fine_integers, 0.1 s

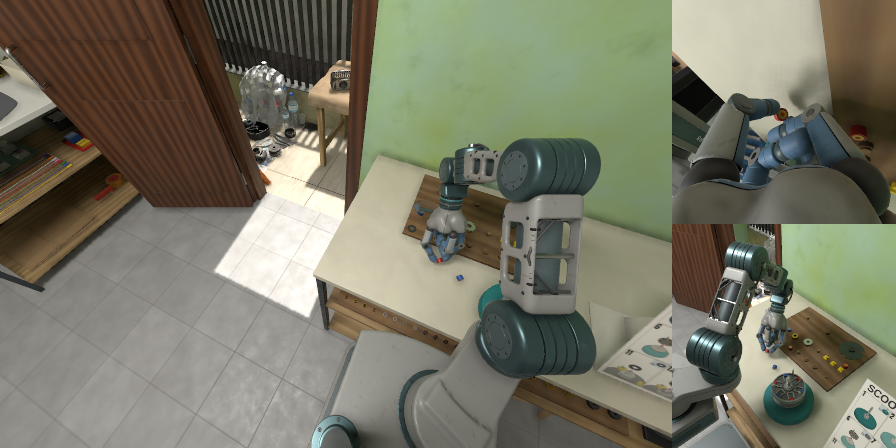R 461 49 840, -49 -23 -84, 43 -90 0, 13, tips 0 -21 158, -15 0 130, 0 12 156, 23 0 97. Base. Camera 5 193 1542, 51 23 -83, 41 -91 0
46099,4942,84011,28342,6394,-8307,1345,0,-2092,15842,-1464,0,12983,0,1152,15623,2260,0,9707,0,0,0

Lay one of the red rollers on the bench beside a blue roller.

44872,4380,82921,27235,6114,-10483,0,0,-1588,15641,-1693,0,12671,0,489,15264,2340,0,9887,2,0,-2
